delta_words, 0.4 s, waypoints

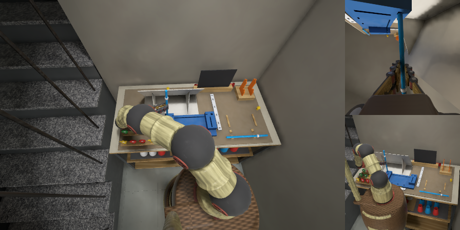R -44 821 515, 91 0 41, -41 0 91, 13. Base. Camera 1034, 0 88 48, 100 0 0

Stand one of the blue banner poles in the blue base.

R right 1 down 10 tipaway 0 close 3
